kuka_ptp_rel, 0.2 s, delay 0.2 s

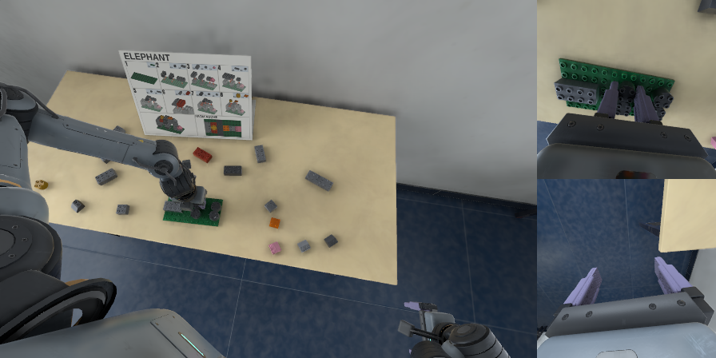R joints -15 5 7 122 20 -109 32, 330 -329 137, 0 0 -100, 84 54 0, 94. L joints 45 72 -100 112 -43 -29 -31, 247 370 28, 0 0 -100, 51 -86 0, 30. Torso joints 516. Base. Camera 205 34 863, 29 22 -93, 60 -80 0

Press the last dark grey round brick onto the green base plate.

L: PTP_REL {A1 0.09, A2 0.15, A3 0.10, A4 0.19, A5 -0.23, A6 0.09, A7 0.02}
L: GRIP(45.7)
